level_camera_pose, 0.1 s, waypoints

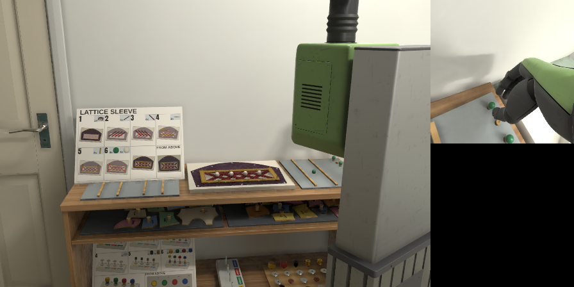R 520 479 1616, 4 100 2, 75 -4 66, 24, tips 15 27 124, 24 66 126, 7 66 125, -10 41 66. Base. Camera 548, 0 27 96, 100 0 0
R630620654504600502575496566024t500500500i500500500m500500500r500500500 B500500500

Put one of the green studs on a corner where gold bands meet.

R631619654504600502576495565023t500501500
